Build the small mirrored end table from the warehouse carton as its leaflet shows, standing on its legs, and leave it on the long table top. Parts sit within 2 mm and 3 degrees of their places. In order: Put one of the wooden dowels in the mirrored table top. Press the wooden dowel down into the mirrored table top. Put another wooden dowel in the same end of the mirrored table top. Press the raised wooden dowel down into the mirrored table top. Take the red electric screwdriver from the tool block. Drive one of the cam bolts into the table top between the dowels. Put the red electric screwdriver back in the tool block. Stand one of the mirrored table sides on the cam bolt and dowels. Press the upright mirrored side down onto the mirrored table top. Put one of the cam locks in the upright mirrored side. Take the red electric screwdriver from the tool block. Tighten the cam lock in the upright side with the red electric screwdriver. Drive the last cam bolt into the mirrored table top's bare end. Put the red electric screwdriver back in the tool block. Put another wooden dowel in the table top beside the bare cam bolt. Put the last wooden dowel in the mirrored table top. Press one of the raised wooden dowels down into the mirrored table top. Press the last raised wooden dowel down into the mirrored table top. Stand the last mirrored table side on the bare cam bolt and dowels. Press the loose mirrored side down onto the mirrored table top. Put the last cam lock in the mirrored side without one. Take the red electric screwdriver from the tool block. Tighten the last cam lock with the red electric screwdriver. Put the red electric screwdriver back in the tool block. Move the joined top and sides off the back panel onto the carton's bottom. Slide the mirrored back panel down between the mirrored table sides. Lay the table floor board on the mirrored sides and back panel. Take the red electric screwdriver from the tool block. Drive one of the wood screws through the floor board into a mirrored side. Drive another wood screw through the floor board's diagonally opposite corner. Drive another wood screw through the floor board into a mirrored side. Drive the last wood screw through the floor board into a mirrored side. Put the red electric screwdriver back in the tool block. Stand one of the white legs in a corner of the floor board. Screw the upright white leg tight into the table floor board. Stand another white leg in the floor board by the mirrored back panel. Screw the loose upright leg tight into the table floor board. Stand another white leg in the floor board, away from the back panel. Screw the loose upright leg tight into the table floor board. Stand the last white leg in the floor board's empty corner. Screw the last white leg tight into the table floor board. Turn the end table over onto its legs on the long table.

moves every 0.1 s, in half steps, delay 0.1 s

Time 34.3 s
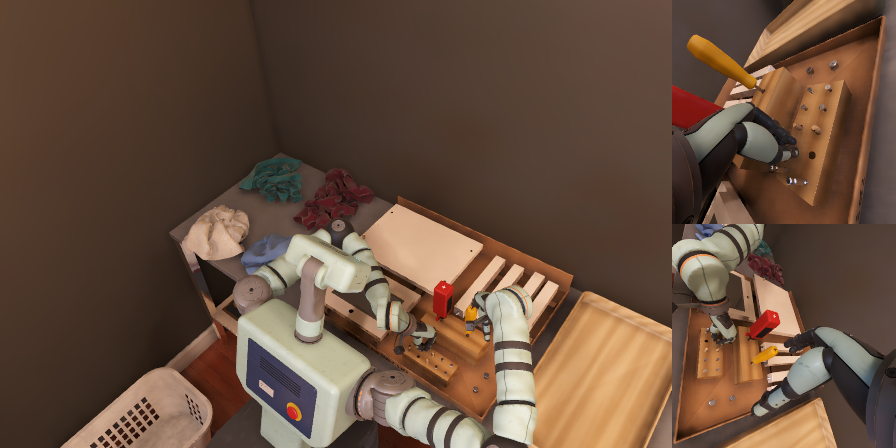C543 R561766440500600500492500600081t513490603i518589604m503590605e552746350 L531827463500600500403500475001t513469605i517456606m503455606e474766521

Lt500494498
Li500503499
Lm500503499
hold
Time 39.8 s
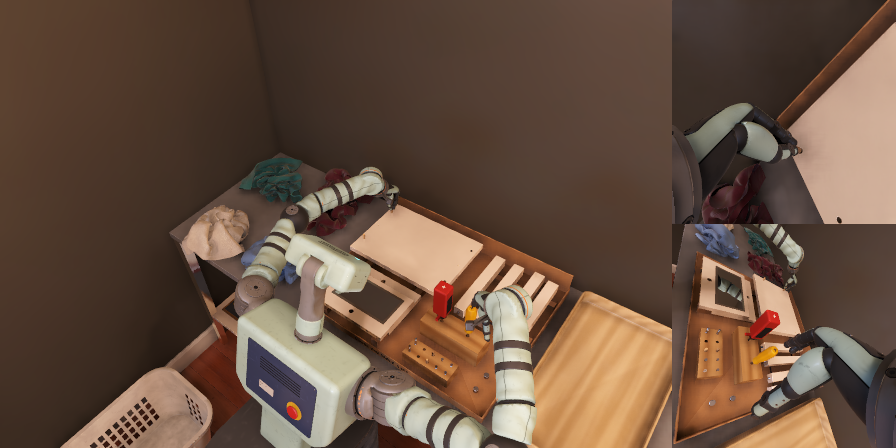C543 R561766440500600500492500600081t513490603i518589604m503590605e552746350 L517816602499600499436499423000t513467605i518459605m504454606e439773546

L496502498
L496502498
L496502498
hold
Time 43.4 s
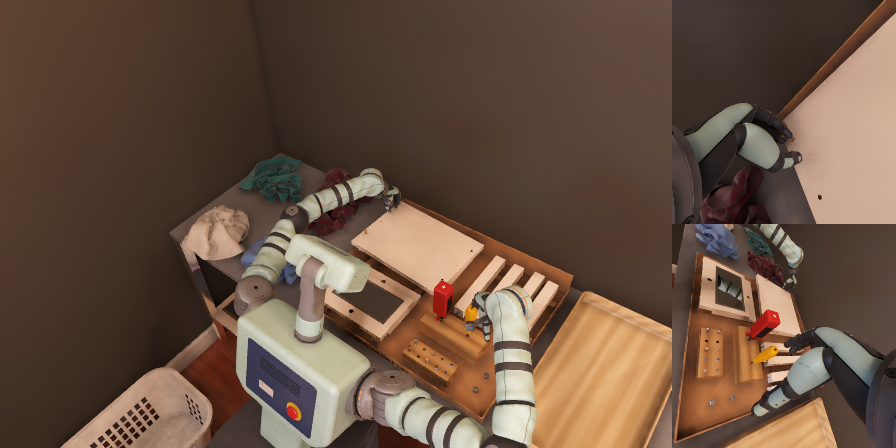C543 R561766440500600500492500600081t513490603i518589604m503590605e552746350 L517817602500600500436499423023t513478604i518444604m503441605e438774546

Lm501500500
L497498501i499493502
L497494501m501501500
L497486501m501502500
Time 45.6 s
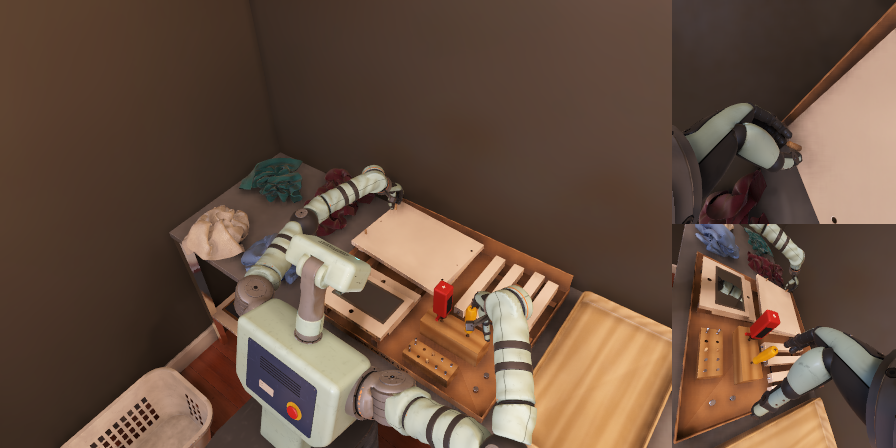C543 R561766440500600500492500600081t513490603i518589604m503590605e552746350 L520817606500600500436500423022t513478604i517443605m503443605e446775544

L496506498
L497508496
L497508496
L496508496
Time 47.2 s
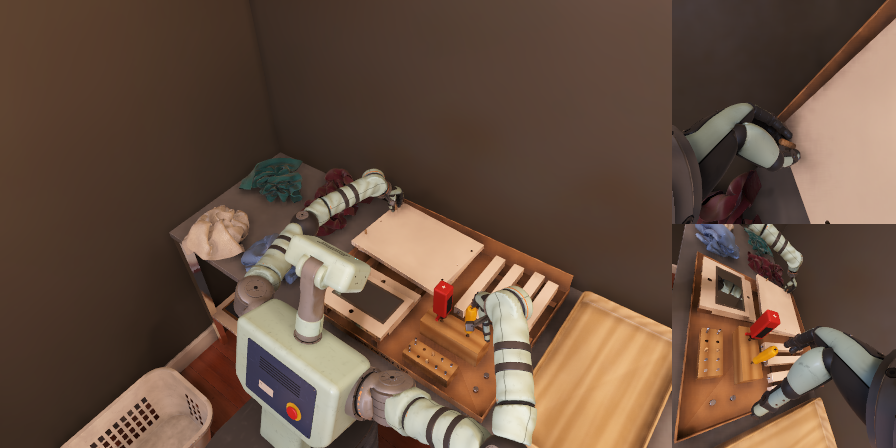C543 R561766440500600500492500600081t513490603i518589604m503590605e552746350 L520821606501600500436500423018t513475604i518444605m503444605e446777544

Lt499505501i500497501m500499501
hold
hold
Lt500504501
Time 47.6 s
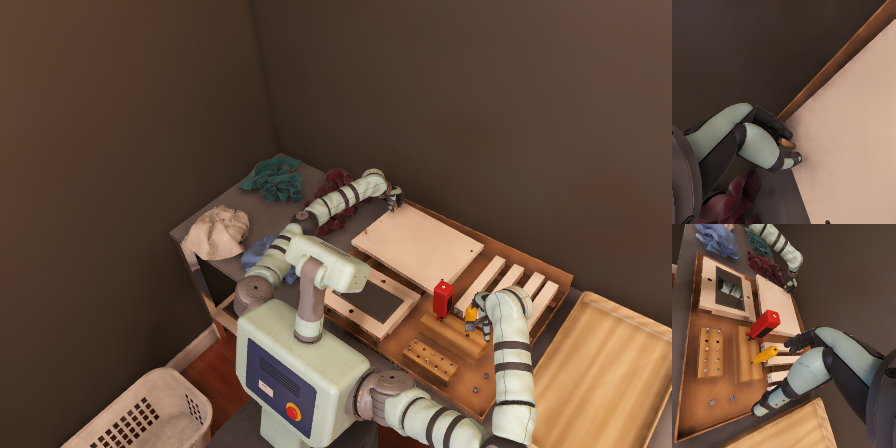C543 R561766440500600500492500600081t513490603i518589604m503590605e552746350 L520821606501600500436500423021t513478604i518444605m503444605e446777544

Lm500498500
hold
hold
Li500497501
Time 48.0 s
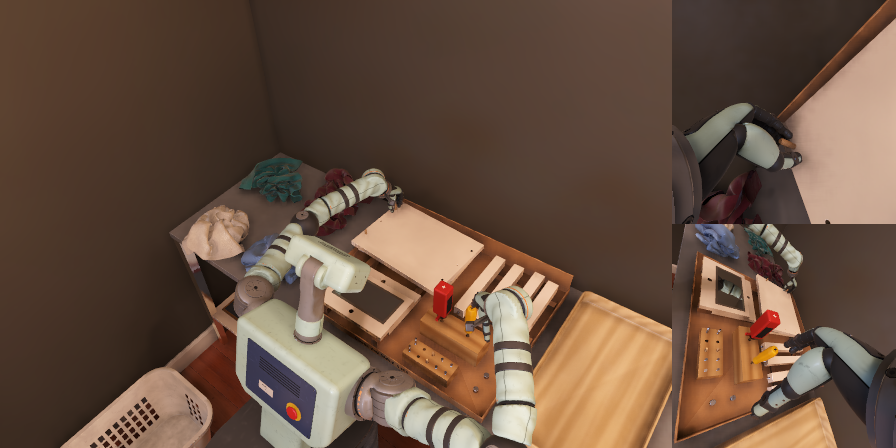C543 R561766440500600500492500600081t513490603i518589604m503590605e552746350 L520821606500600500436500423022t513478604i518444605m503442605e446777543

Lm500501500
Li500496500
hold
hold
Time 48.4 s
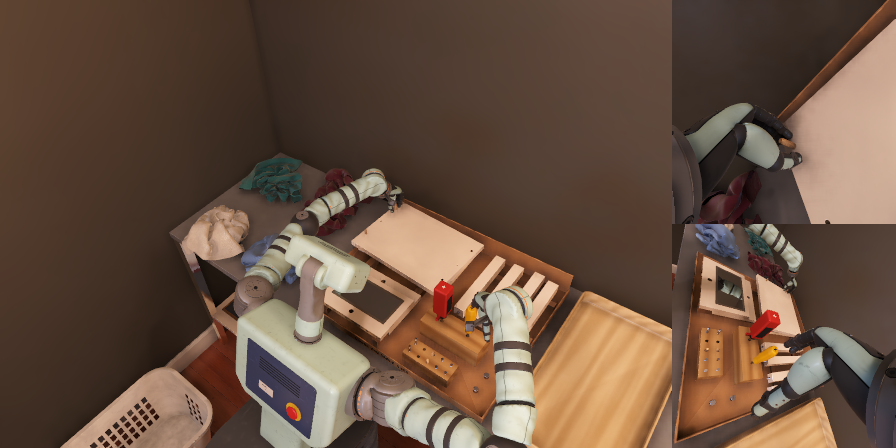C543 R561766440500600500492500600081t513490603i518589604m503590605e552746350 L520821606500600500436500423023t513479605i518442605m503443605e446777543

Lt500503501
hold
Li500500501
Li500501500
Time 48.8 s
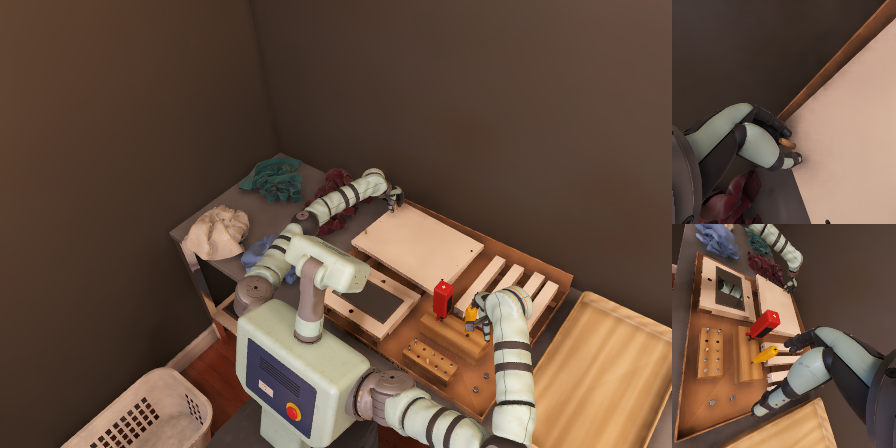C543 R561766440500600500492500600081t513490603i518589604m503590605e552746350 L520821606500600500436500423024t512478605i518441605m503443605e447777543

Lt500503500i500502500
Li500502500
Li500502500
Lt501502500i500502500
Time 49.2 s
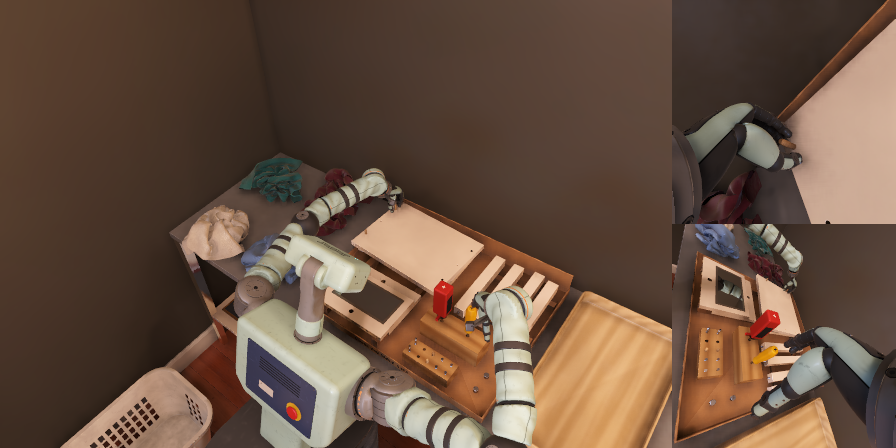C543 R561766440500600500492500600081t513490603i518589604m503590605e552746350 L520821606500600500436500423024t512479605i518442606m503443605e447777543

Lt501501500i500502500
hold
Li500503499
Lt501500500
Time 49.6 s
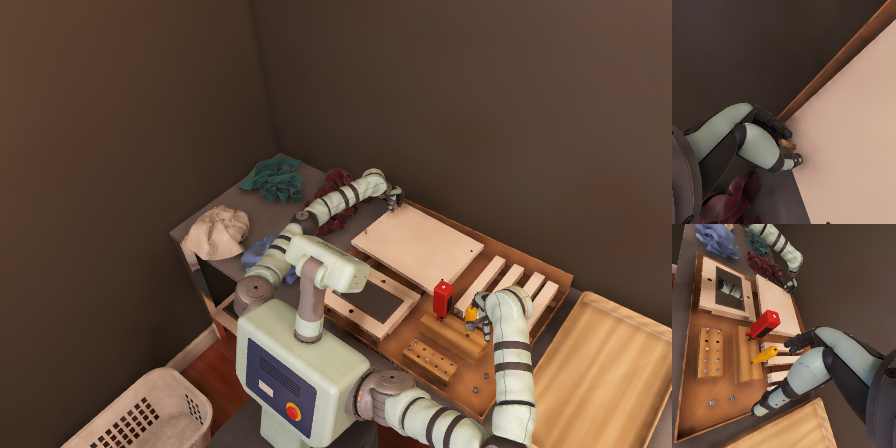C543 R561766440500600500492500600081t513490603i518589604m503590605e552746350 L521821606501600500436500423024t512480605i518442606m503443605e446777544

hold
Lt501500500
Li500499500
hold
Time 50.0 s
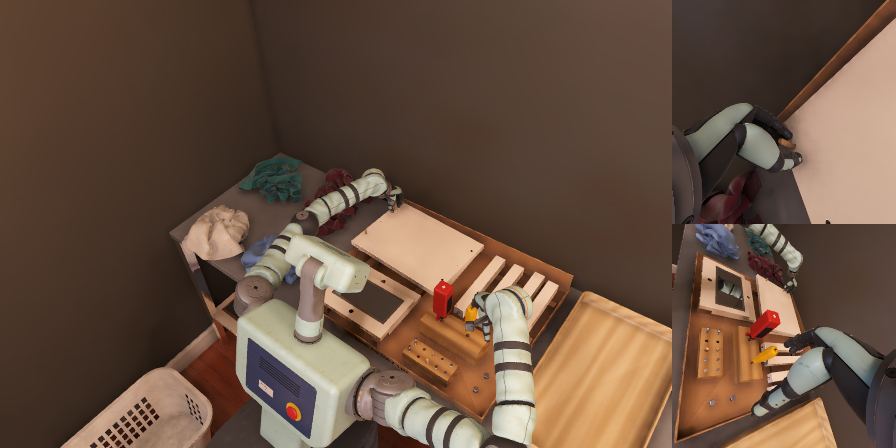C543 R561766440500600500492500600081t513490603i518589604m503590605e552746350 L520821606500600500436500423022t513479604i518445605m503443605e446777543

Lt500500501
hold
Lt500499501
hold
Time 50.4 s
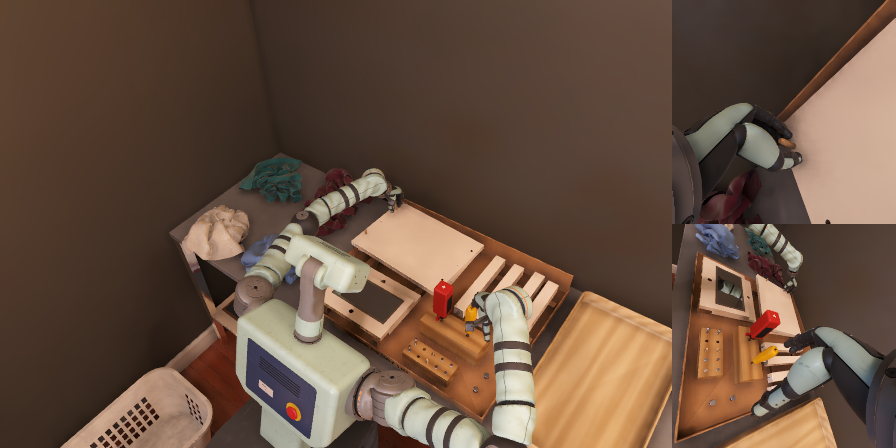C543 R561766440500600500492500600081t513490603i518589604m503590605e552746350 L520821606500600500436500423022t513478605i518444605m503443605e446777543

hold
hold
hold
hold
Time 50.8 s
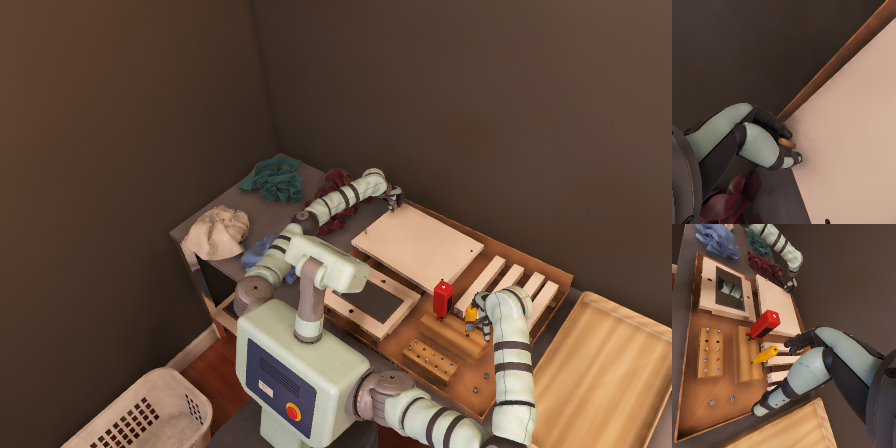C543 R561766440500600500492500600081t513490603i518589604m503590605e552746350 L520821606500600499436500423022t513478605i518444605m503443605e447777543

hold
Lt501501500
hold
Lt501501499
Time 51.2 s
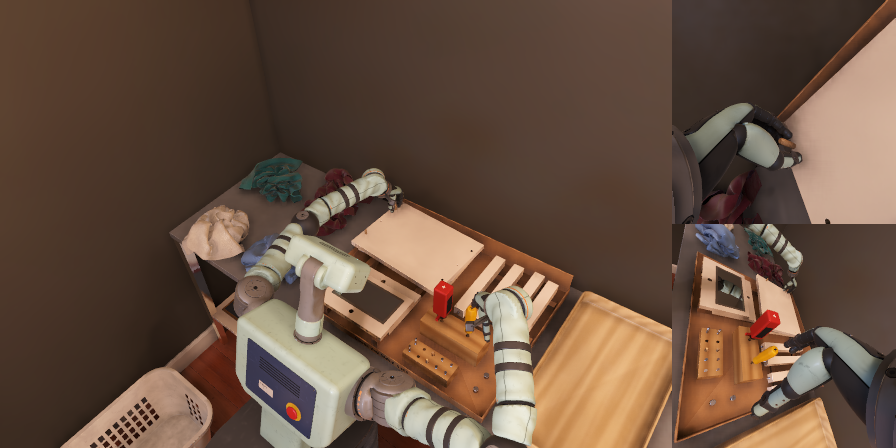C543 R561766440500600500492500600081t513490603i518589604m503590605e552746350 L520821606500600499436500423022t513478605i518444605m503443605e447777543

hold
hold
hold
Li500499501
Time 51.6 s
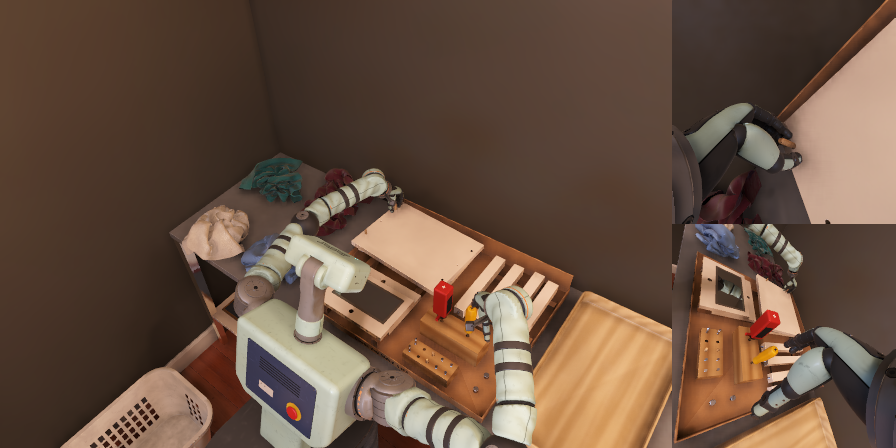C543 R561766440500600500492500600081t513490603i518589604m503590605e552746350 L520821606500600500436500423022t513479604i518444605m503444605e447777543

hold
Lt501499501
Li500498501
Lt500499501
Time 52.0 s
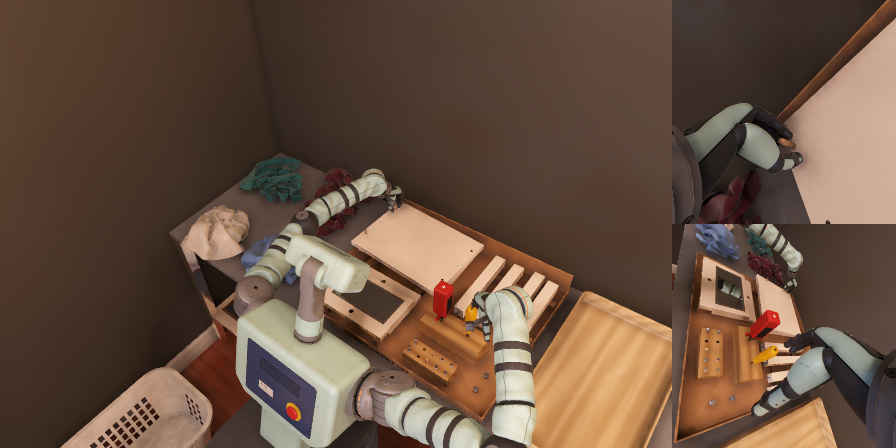C543 R561766440500600500492500600081t513490603i518589604m503590605e552746350 L520821606500600500436500423022t513479604i518445605m503444605e446777544

hold
Li500498500
hold
Li500498500
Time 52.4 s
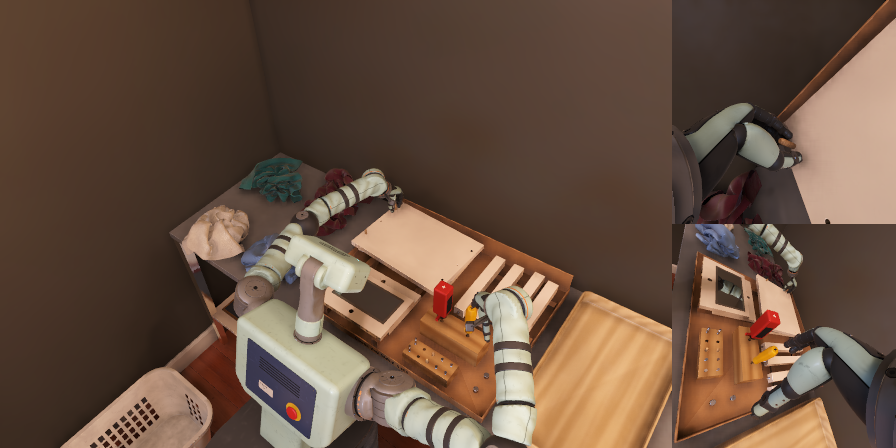C543 R561766440500600500492500600081t513490603i518589604m503590605e552746350 L520821606500600500436500423021t513478605i518444605m503443605e446777543

hold
hold
hold
Lt500501499
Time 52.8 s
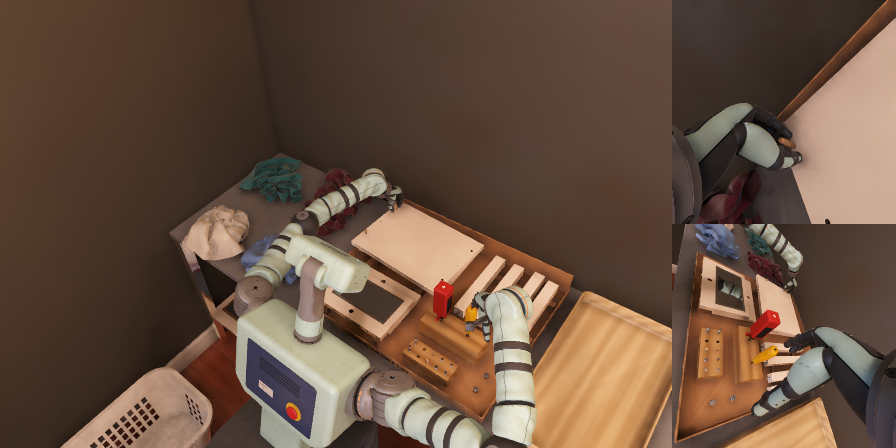C543 R561766440500600500492500600081t513490603i518589604m503590605e552746350 L520821606500600500436500423022t513478605i518443605m503443605e447777543

hold
Li501499500
hold
hold
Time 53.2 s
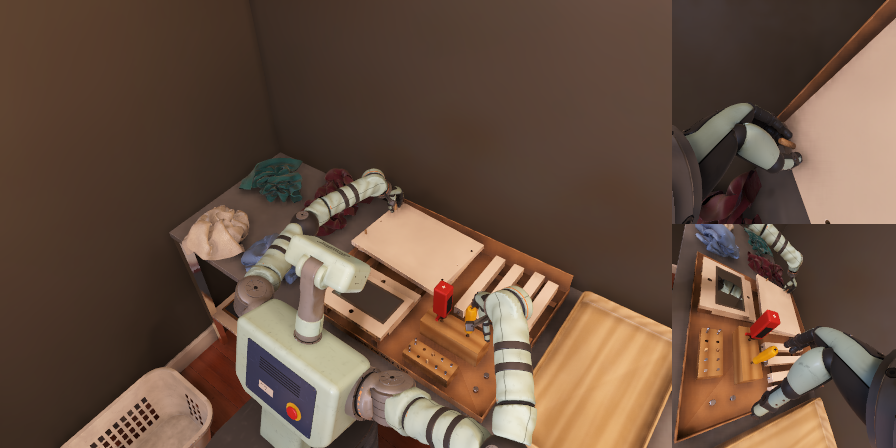C543 R561766440500600500492500600081t513490603i518589604m503590605e552746350 L520821606500600500436500423022t513479604i518444605m503444605e446777543

hold
Lt499499501
hold
L496498498i500498501
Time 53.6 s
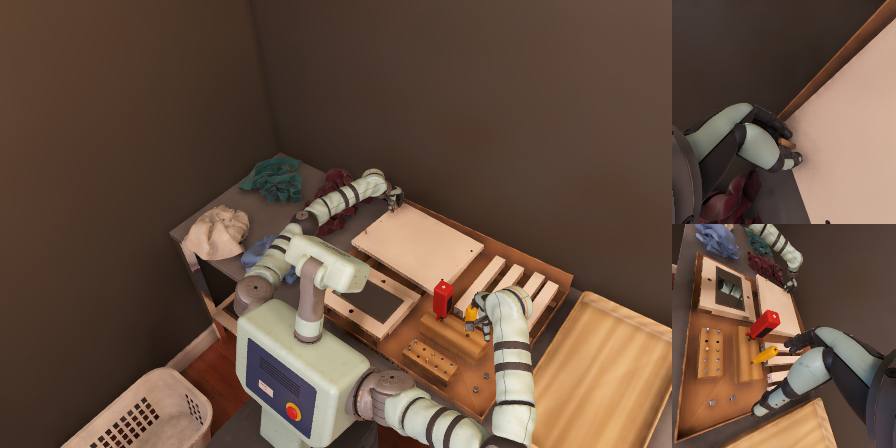C543 R561766440500600500492500600081t513490603i518589604m503590605e552746350 L520821606500600500436500423022t513478604i518443605m503444605e446777544

hold
L495496497
L490494493i499500500
L488494488
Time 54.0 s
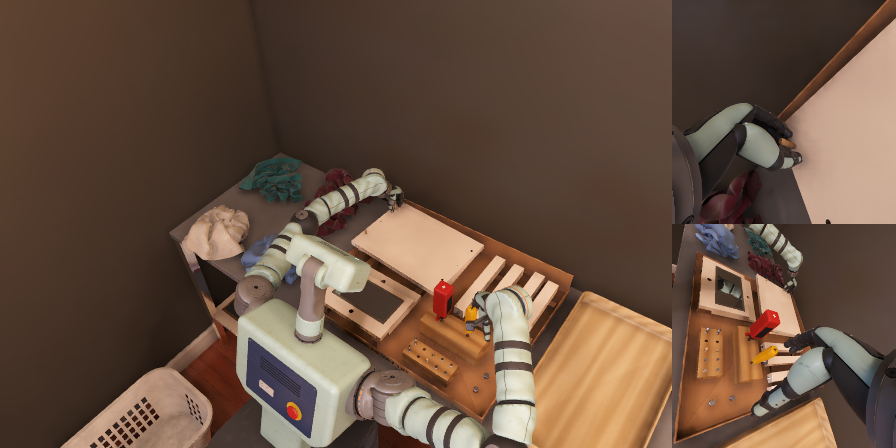C543 R561766440500600500492500600081t513490603i518589604m503590605e552746350 L520820606500600500436500423023t512478605i518442606m503443605e446777544

L486494484
L486496484i500501500
L486496484
L486498484i500503499
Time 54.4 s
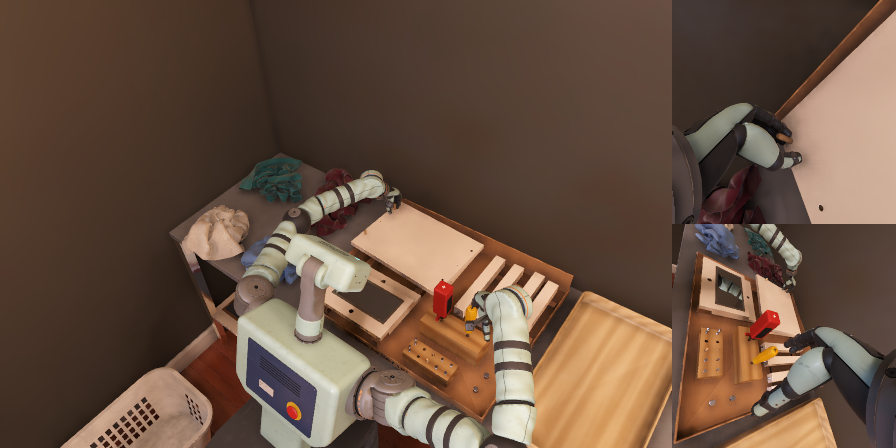C543 R561766440500600500492500600081t513490603i518589604m503590605e552746350 L518820603500600500436500423023t512478605i518441606m503443605e438776547

L486498484i500503499
L487496485i500503499
L493494492
L499488497i500503500
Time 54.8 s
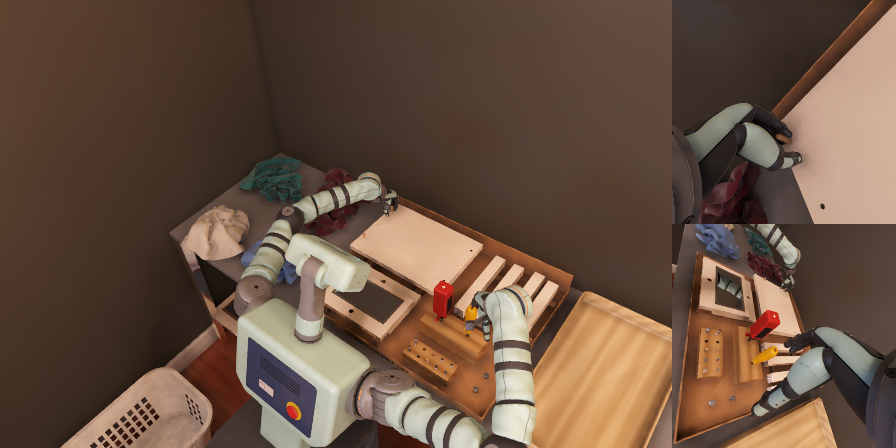C543 R561766440500600500492500600081t513490603i518589604m503590605e552746350 L516820601500600500436500423023t512478605i518443605m503443605e435775548

L502476501i500502500
L503470504i500499500
L502470505
L505474509
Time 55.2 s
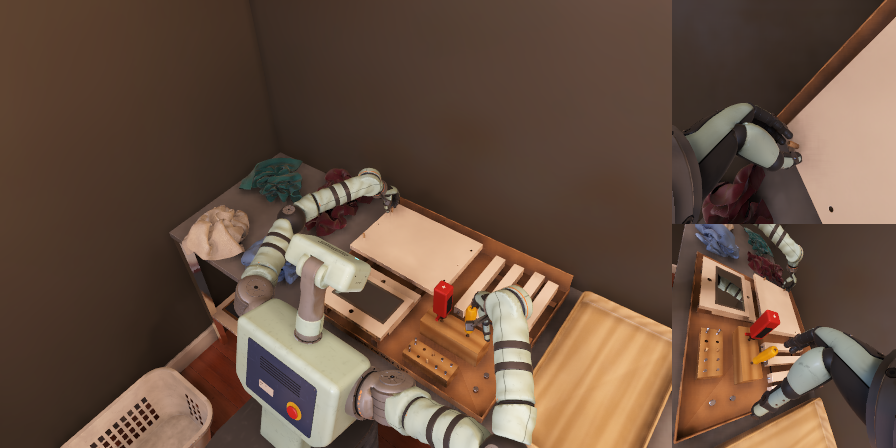C543 R561766440500600500492500600081t513490603i518589604m503590605e552746350 L517815602500600500436500423022t512478605i518444605m503443605e436774547

L508486515
L512496517
L511498514
L506498510
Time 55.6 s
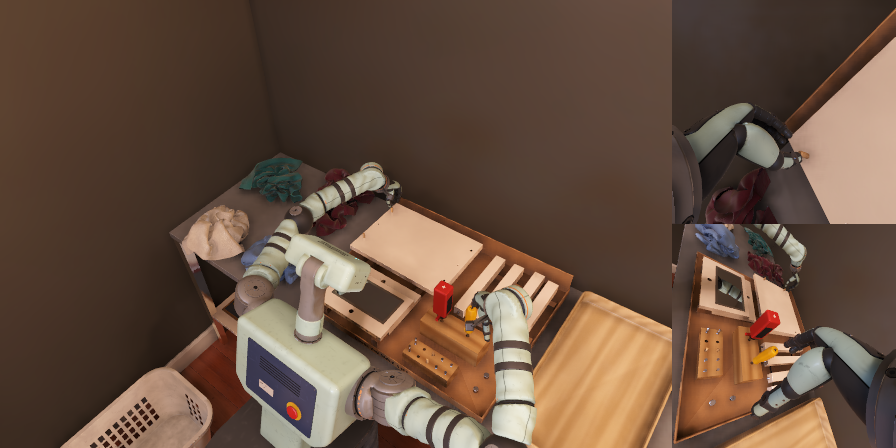C543 R561766440500600500492500600081t513490603i518589604m503590605e552746350 L519813605500600499436499423022t512478605i518443605m503443605e442773545

hold
L496498498
hold
hold
hold
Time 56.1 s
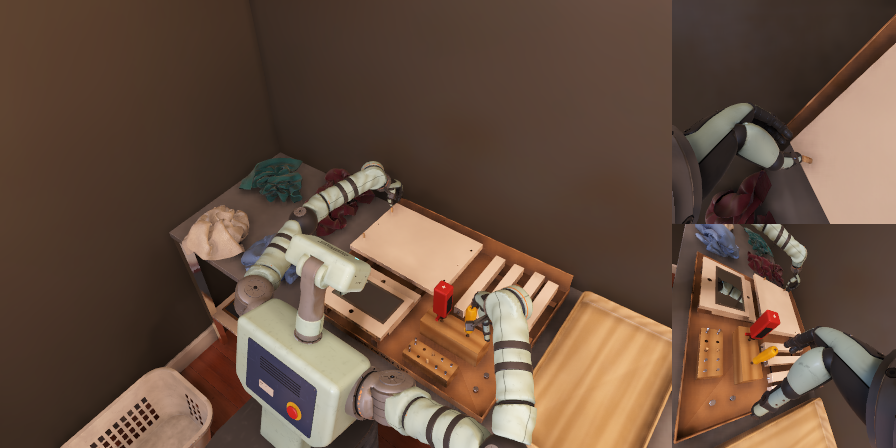C543 R561766440500600500492500600081t513490603i518589604m503590605e552746350 L520813606500600500436500423022t512478605i518443605m503443605e446773544

hold
L497498501
L498498504
L499500502
L499504497
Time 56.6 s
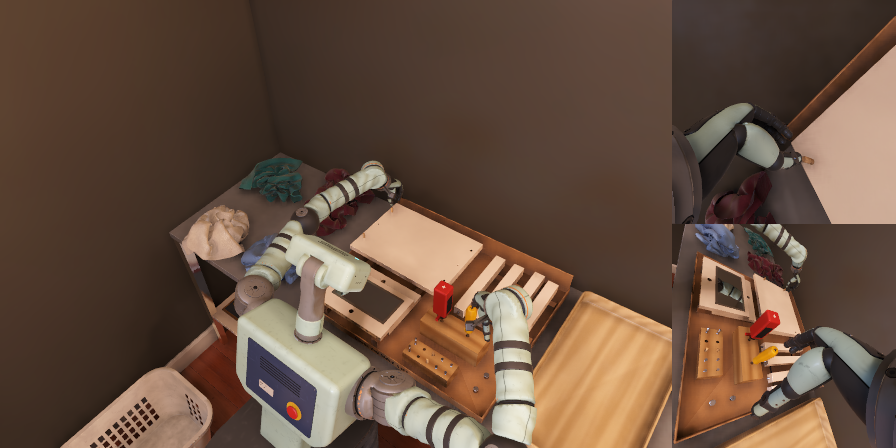C543 R561766440500600500492500600081t513490603i518589604m503590605e552746350 L520813607500600500436500423022t512478605i518443605m503443605e447773543

L497506496
L495506497
hold
hold
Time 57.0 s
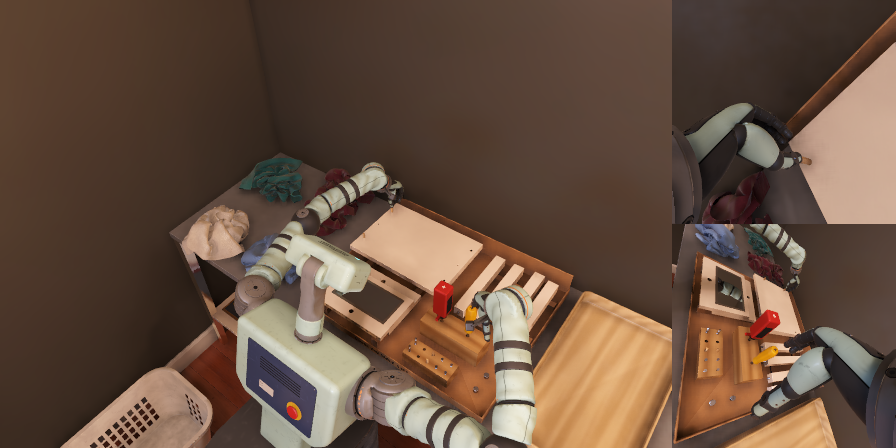C543 R561766440500600500492500600081t513490603i518589604m503590605e552746350 L520815607500600500436500423022t512478605i518443605m503443605e447774543

hold
hold
hold
L496498496
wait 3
L496500496
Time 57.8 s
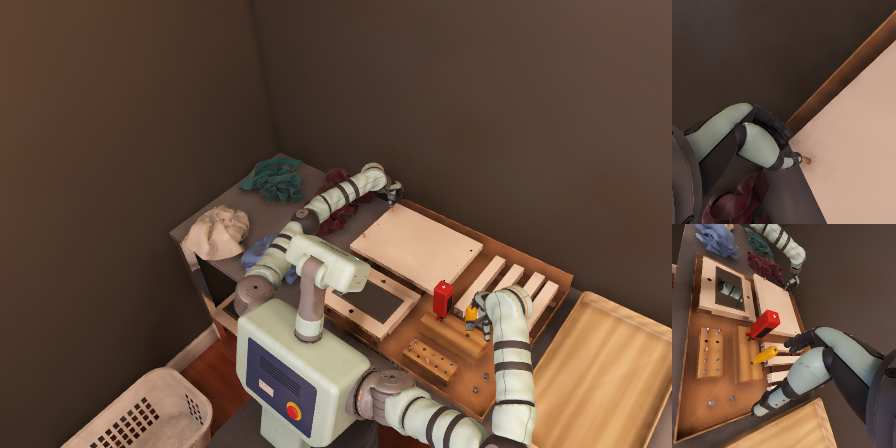C543 R561766440500600500492500600081t513490603i518589604m503590605e552746350 L520815607500600500436500423022t512478605i518443605m503443605e447774543

L496504496
L496510498
L496512498
L496516498t501500499
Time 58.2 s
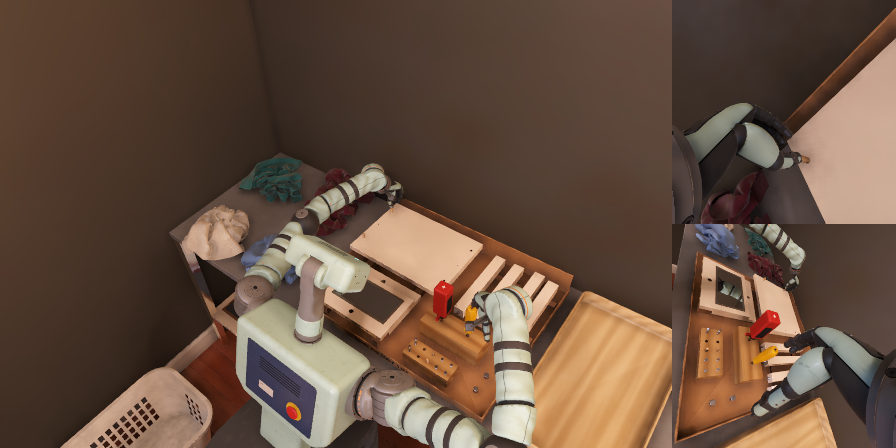C543 R561765440500600500492500600081t513490603i518589604m503590605e552746350 L520816607500600500436500423022t512477605i518443605m503443605e447775543

L497518501
L497520501t502502500
L499518502t502502501
L498518504
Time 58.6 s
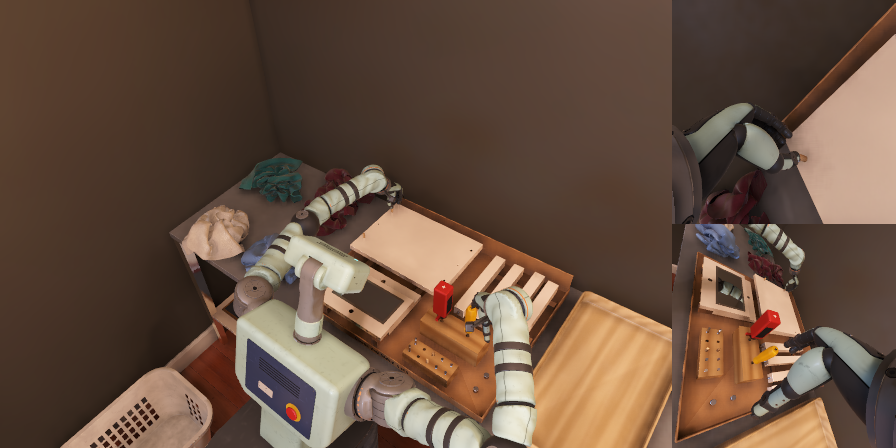C543 R561766440500600500492500600081t513490603i518589604m503590605e552746350 L520817606500600500436500423021t512477603i518443605m503443605e447776543

L496520503t502502502
hold
L499518502t502503502
L499518502
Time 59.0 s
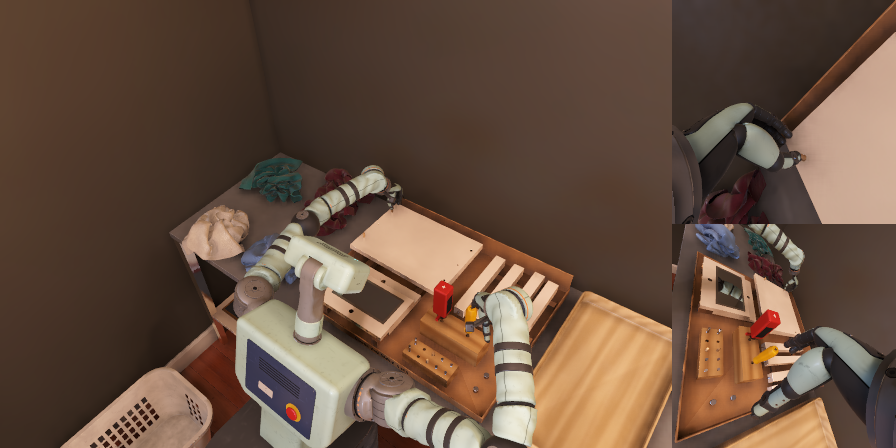C543 R561766440500600500492500600081t513490603i518589604m503590605e553746350 L520817606500600499436500423021t513477604i518443605m503443605e447776543

hold
hold
hold
Lt499499500
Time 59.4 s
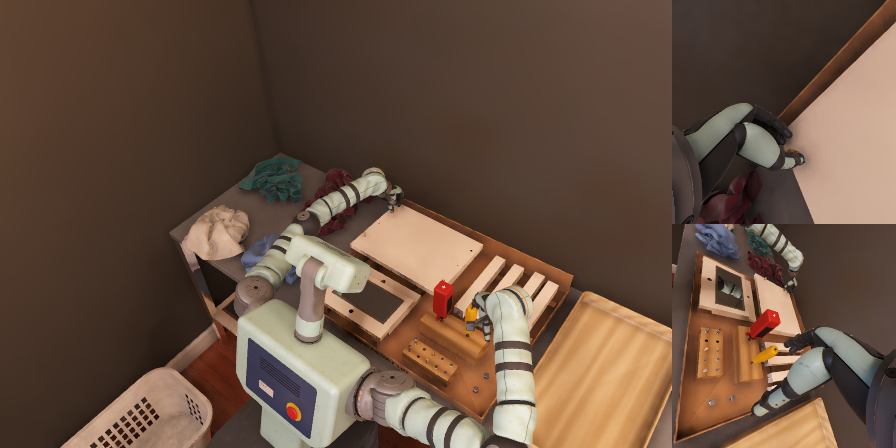C543 R561766441500600499492501600081t513490603i518589604m503590605e553746350 L520820607500600499436499423026t515482606i518443605m503443605e447777543

Lt498497499
Lt498496499
Lt498496499
Lt499496499
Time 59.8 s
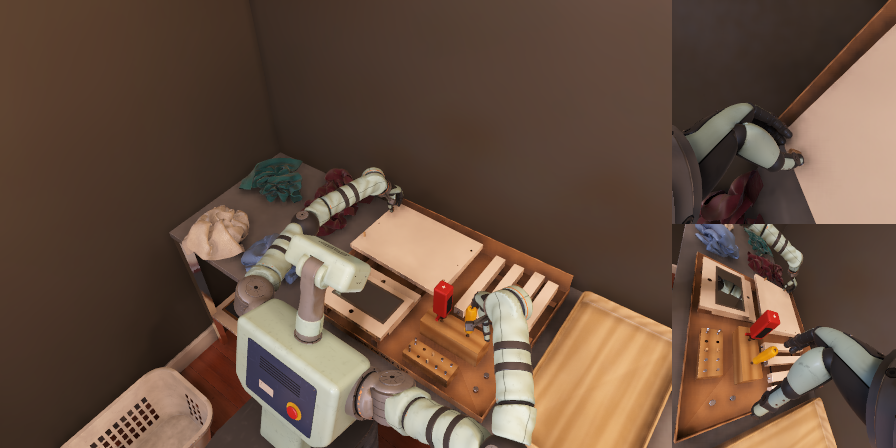C543 R561765440500600500492500600081t513490603i518589604m503590605e552746350 L520820607500600500436500423025t513481605i518443605m503443605e447777543

Lt499496499
hold
Lt500496499
Lt500496499
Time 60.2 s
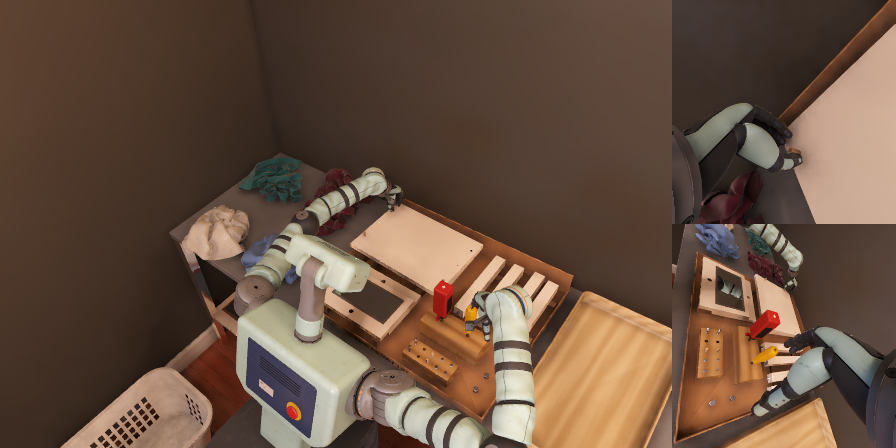C543 R561766440500600500492500600081t513490603i518589604m503590605e552746350 L520820607500600500436500423024t512479605i518443605m503443605e446777543

hold
hold
Lt501497499
hold
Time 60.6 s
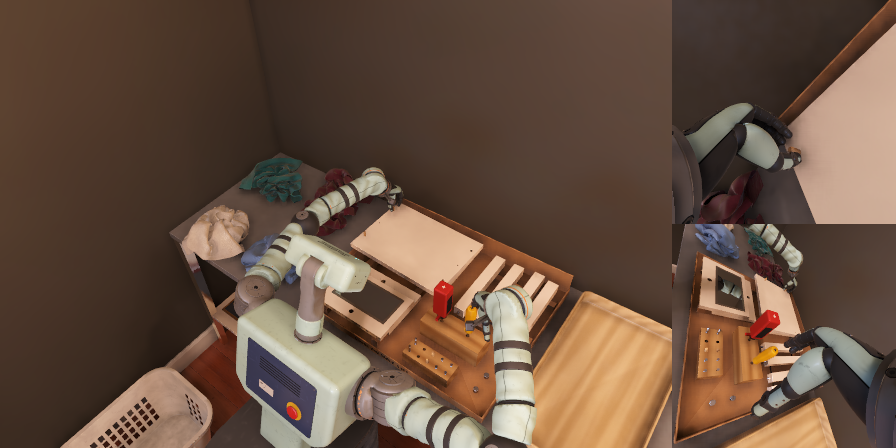C543 R561766440500600500492500600081t513490603i518589604m503590605e552746350 L520820607500600500436500423022t512478604i518443605m503443605e446777543

hold
hold
Lt501498500
hold
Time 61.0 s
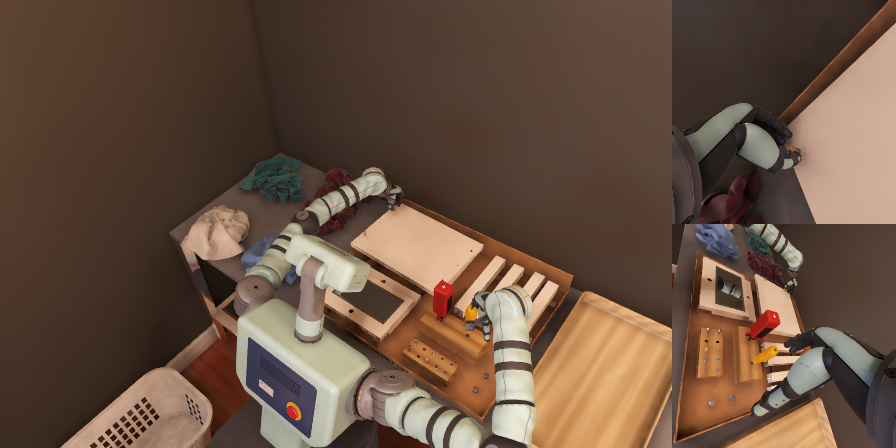C543 R561766440500600500492500600081t513490603i518589604m503590605e552746350 L520820607500600500436500423021t512477604i518443605m503443605e447777543

hold
Lt501499500
hold
hold
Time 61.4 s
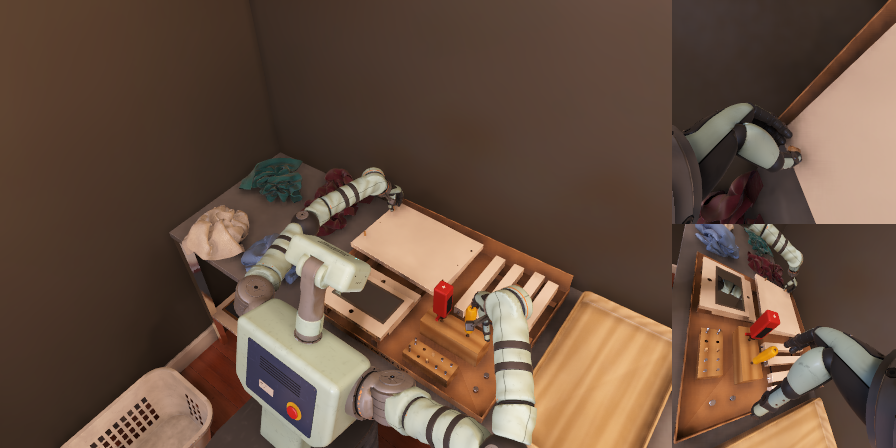C543 R561766440500600500492500600081t513490603i518589604m503590605e552746350 L520820607500600500436500423022t513477604i518443605m503443605e447777543

Lt500499500
hold
hold
hold
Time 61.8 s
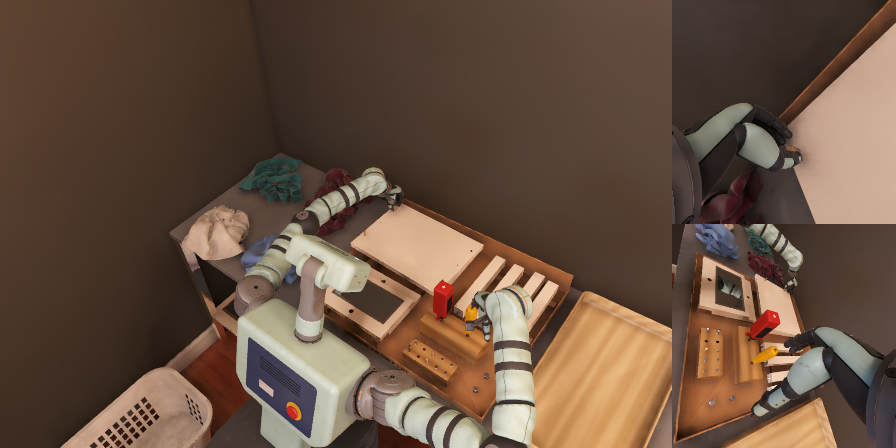C543 R561766440500600500492500600081t513490603i518589604m503590605e552746350 L520820607500600500436500423022t513478604i518443605m503443605e447777543

Lt499500500
hold
hold
hold
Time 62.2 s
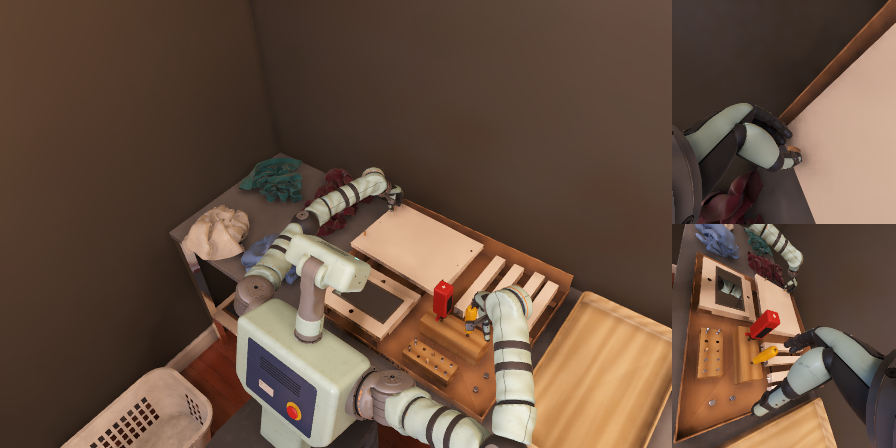C543 R561766440500600500492500600081t513490603i518589604m503590605e552746350 L520820607500600500436500423022t512478604i518443605m503443605e447777543

hold
hold
hold
Lt501500500
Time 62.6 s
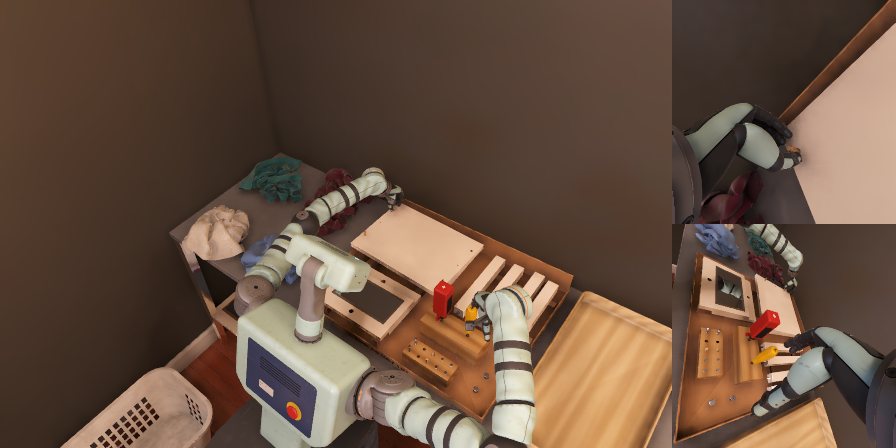C543 R561766440500600500492500600081t513490603i518589604m503590605e552746350 L520820607500600500436500423022t512478604i518443605m503443605e447777543

hold
hold
hold
hold
